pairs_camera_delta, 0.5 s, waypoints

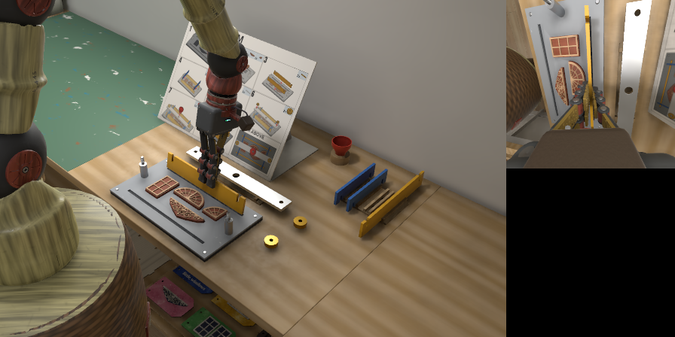R -97 18 1261, -16 87 46, 66 -25 71, 5. Base. Camera 834, 1 -80 -60

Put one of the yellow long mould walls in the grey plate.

position x=+2 y=+5 z=+6 rotation rx=-0.1 ry=+0.0 rz=+0.0 grip=-5 | base forward=+0 left=+0 turn_left=+0.0
